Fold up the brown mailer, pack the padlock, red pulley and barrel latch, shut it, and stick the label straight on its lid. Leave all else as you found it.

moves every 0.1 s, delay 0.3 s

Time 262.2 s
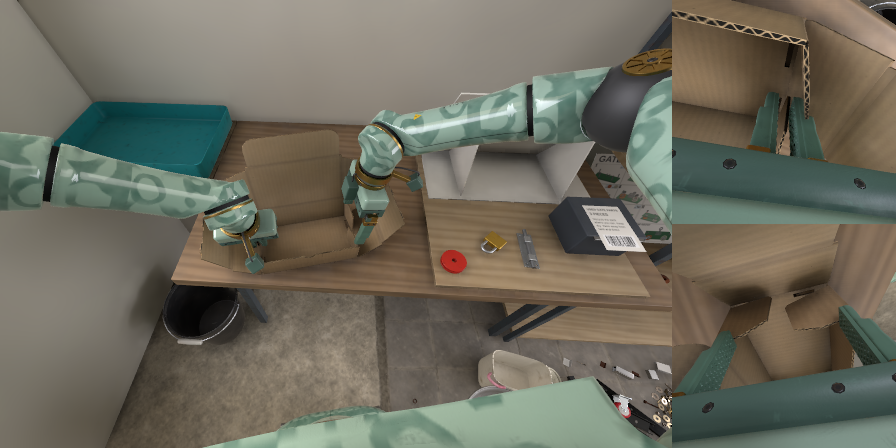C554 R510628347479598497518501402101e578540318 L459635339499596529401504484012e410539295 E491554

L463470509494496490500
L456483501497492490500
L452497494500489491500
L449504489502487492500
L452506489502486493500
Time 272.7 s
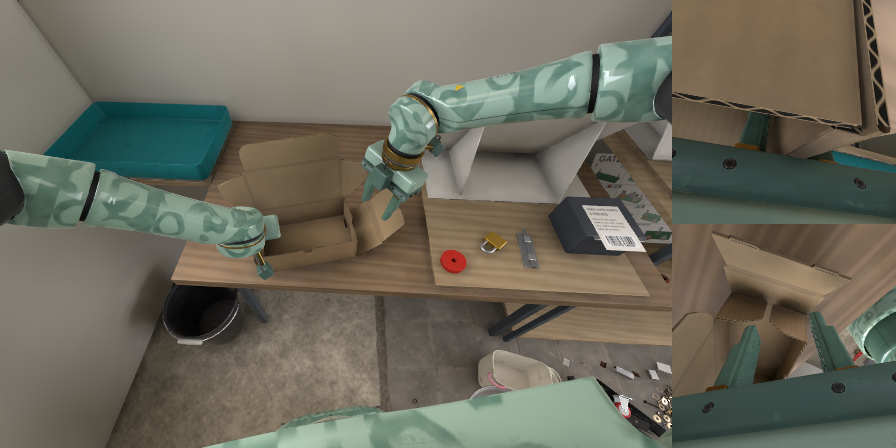C554 R522616347480598497567511427049e589532315 L455641350488581557402500480024e415547297 E491554

R517502513508485500500e510497495
R517503513509485501496e511501495
R518503514509485500500e512502494
R518504513509485500496
R518504513509485500500
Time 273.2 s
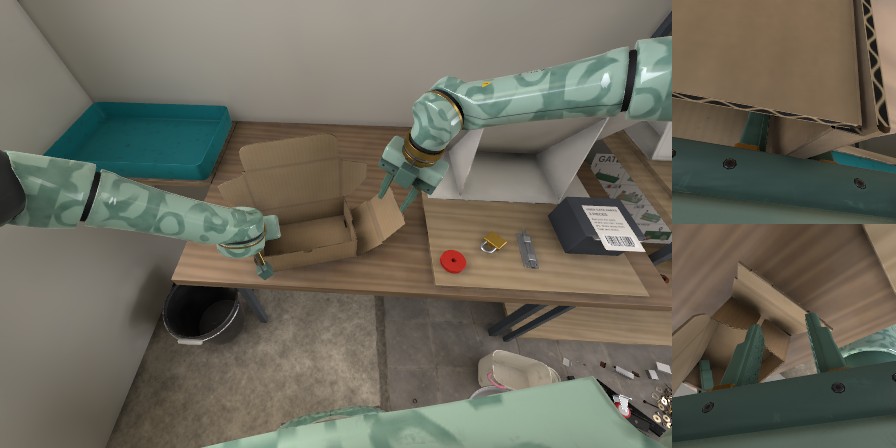C554 R531615351479598503586520452041e595530312 L455641351488581557402500480024e415547297 E491554

R518503513508485500497
R517502514509485501500
R516502513508486501500
R510502508505492500500
R503501503
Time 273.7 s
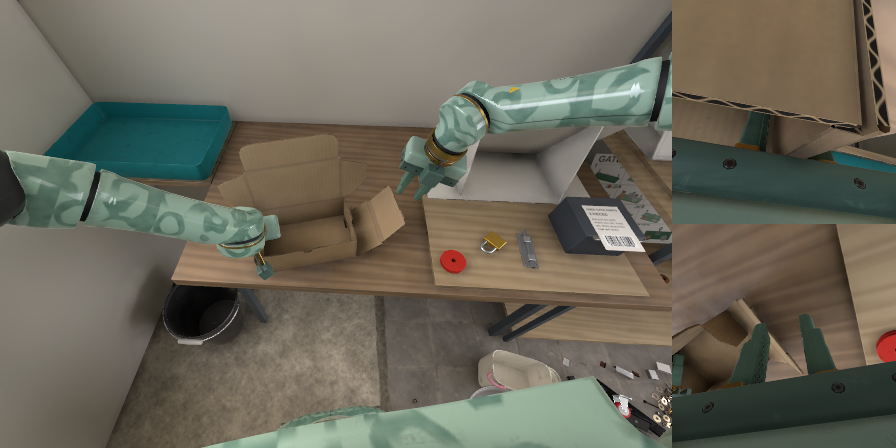C554 R541617358476596513595526482030e602532309 L455642350488581557402500480024e415547297 E491554

hold
R500500500500500500500
hold
hold
hold
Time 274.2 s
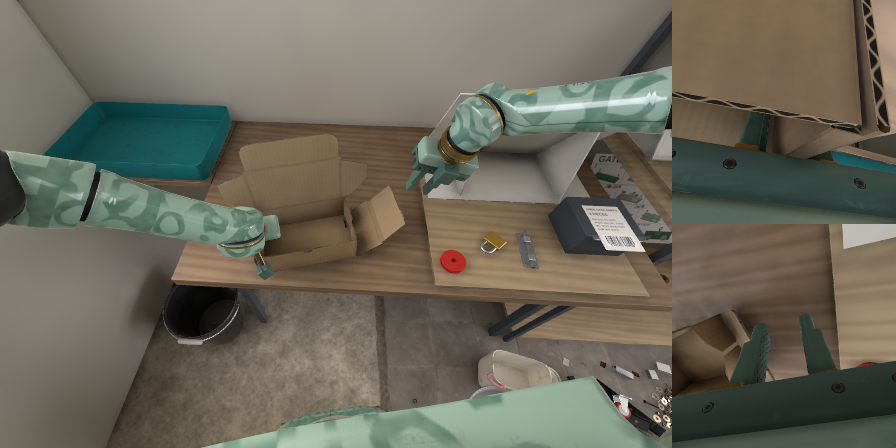C554 R545617362474595517596527497030e605533307 L455642350488581557402500480024e415547297 E491554

hold
R498501501
hold
hold
hold
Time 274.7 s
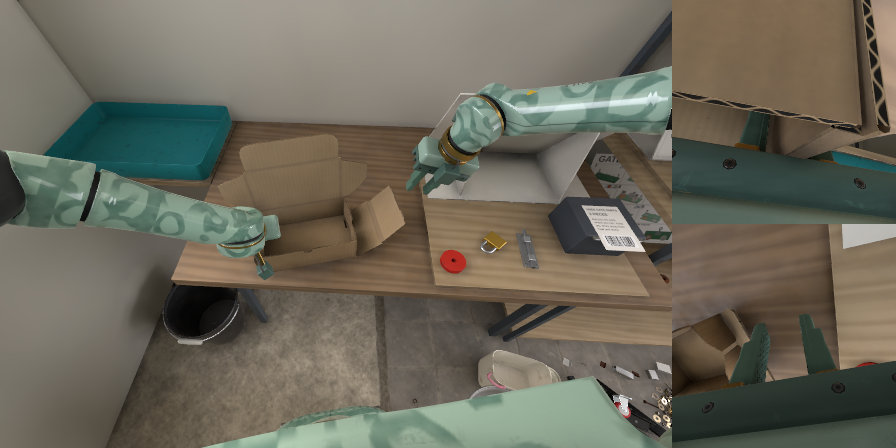C554 R545617362474595517596527497030e605533307 L455642351488581557402500480024e415547297 E491554

R495512500500499501500
R491524499500499502500
R489530499500499503500
R489530500500499503500
R489529499501499503500
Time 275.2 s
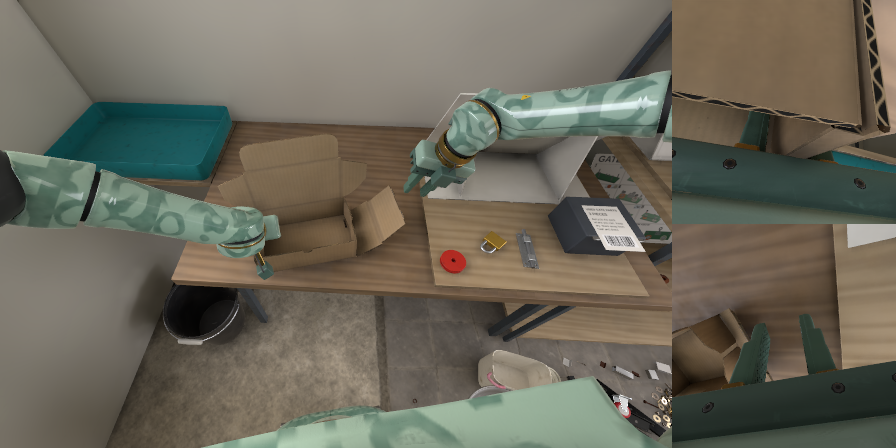C554 R544621362472595517596528497030e604534307 L455642351488581557402500480024e415547297 E491554

R489526498501499503500
R487508498500498502500
R483490499500496501500
R479481498500494500500
R478482498500493500500
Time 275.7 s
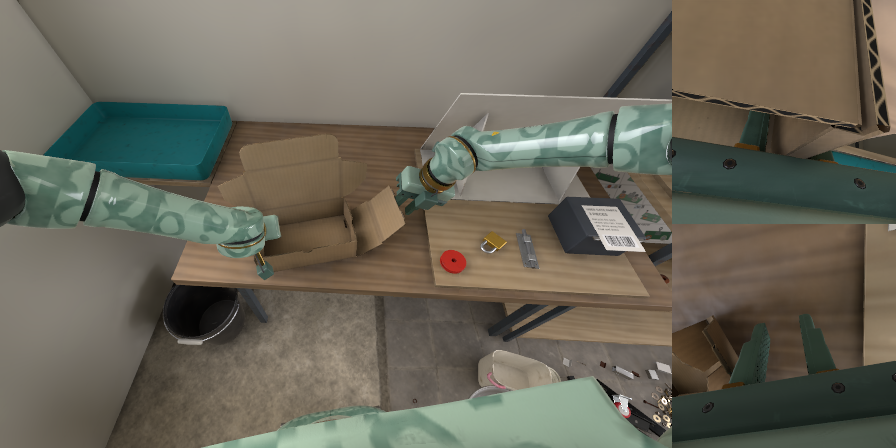C554 R538636361467593517594533499030e600545310 L455642350488581557402500480024e415547296 E491554

R477484497500492500500
R476486497500492500500
R475488497500492498500
R476489498500492496500
R475491498501492495500
